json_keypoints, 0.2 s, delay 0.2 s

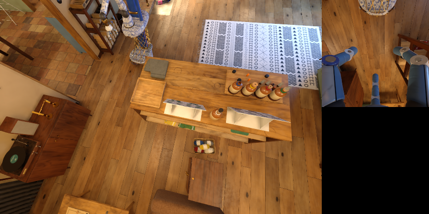R 442 -20 1055, 0 0 -100, 50 87 0, 94, tips 0 -55 147, 48 28 147, -48 28 147. Base. Camera 1550 1162 2244, -27 -20 -94, -32 94 -11
{"arm": {"points": [442.1, -20.2, 1174.8, 414.1, -70.1, 1054.8, 470.8, 29.2, 1054.7], "thumb": [0.0, -55.1, 146.9], "index": [47.5, 27.5, 146.9], "middle": [-47.9, 27.9, 146.8]}, "base": [0.0, 0.0, 0.000]}

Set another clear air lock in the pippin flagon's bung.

{"arm": {"points": [443.2, -19.6, 1174.4, 415.1, -69.5, 1054.5, 471.6, 29.7, 1054.3], "index": [47.5, 27.4, 146.9], "middle": [-47.8, 27.8, 146.8]}, "base": [-64.1, -2.7, 0.005]}
